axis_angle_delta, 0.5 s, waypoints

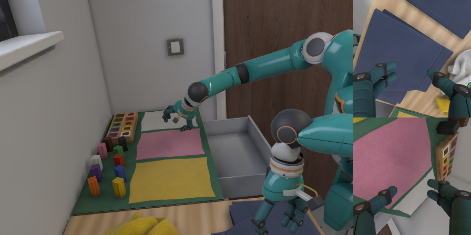R 448 -565 909, 13 -67 -73, 54 -57 62, 56, tips 0 -37 145, 12 36 146, -12 36 146. L 530 83 932, 9 0 -100, 100 1 9, 55, tips 0 37 146, 12 -36 147, -12 -36 147. Base. Camera 885 411 1415, -38 -83 -41, -89 45 -10

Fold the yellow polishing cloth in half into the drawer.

right position: 5.1 8.9 1.1; rotation: 0.75 0.37 0.55 35.0; gripper: 5.6; thumb: 0.0 0.0 0.0; index: 0.0 0.0 0.0; middle: 0.0 0.0 0.0
left position: -0.1 0.0 0.0; rotation: -0.25 0.97 -0.06 0.2; gripper: 5.6; thumb: 0.0 0.0 0.0; index: 0.0 0.0 0.0; middle: 0.0 0.0 0.0
